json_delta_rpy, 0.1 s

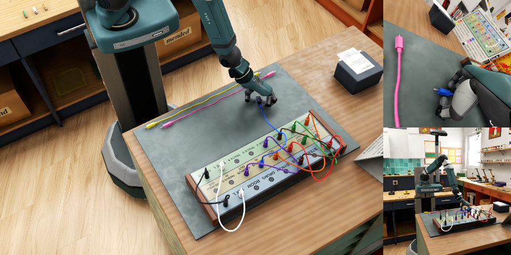R 475 353 9, 8 -7 -99, 68 74 0, 16, tips 17 25 106, 17 69 108, 6 44 75. Base. Camera 1245 -135 1147, -56 16 -81, 38 92 -7

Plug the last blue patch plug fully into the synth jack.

{"arm": {"position": {"x": 0.4, "y": 0.1, "z": -1.0}}}
